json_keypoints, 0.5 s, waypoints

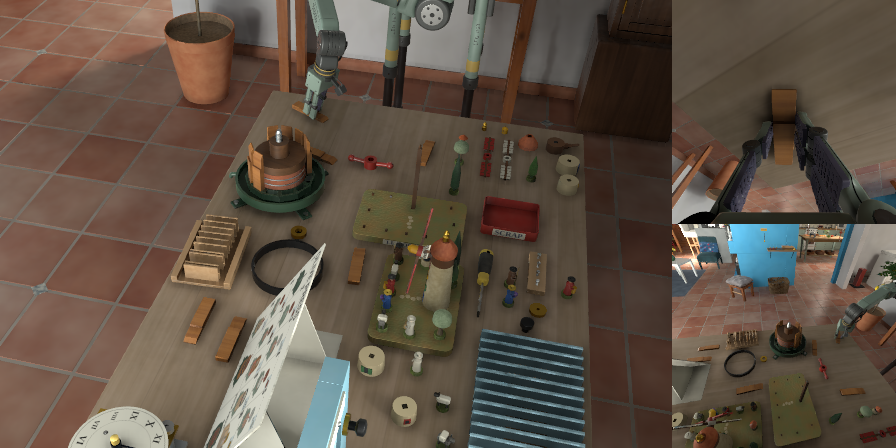R 571 -291 29, -12 -22 -97, 89 -45 -1, 28. Base. Camera 2412 197 1251, -73 -16 -66, -24 97 2
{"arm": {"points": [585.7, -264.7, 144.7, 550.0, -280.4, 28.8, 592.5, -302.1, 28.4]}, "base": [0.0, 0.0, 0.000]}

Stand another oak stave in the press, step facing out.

{"arm": {"points": [585.6, -264.7, 145.9, 554.7, -282.8, 29.9, 587.8, -299.7, 29.6]}, "base": [-0.1, -0.1, 0.000]}
